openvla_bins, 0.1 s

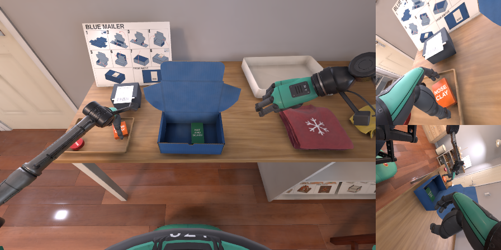R 259 -45 517, -6 24 97, -99 11 -9, 36, tips 15 21 124, 24 72 125, 6 72 125, -10 40 66, -21 39 60. L -291 10 692, -1 62 79, 40 72 -56, 87, tips 14 4 124, 24 -98 126, 6 -98 125, -10 -40 66, -22 -39 60. Base. Head 0 49. Camera 584, 0 -61 -79

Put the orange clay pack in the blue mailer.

128 128 128 128 128 128 96 128 128 128 128 128 128 128 128 128 128 128 128 128 128 128 128 129 129 128 128 128 232 128 128 128 128 128 128 128 128 128 128 128 128 128 128 128 128 128 128 128 128
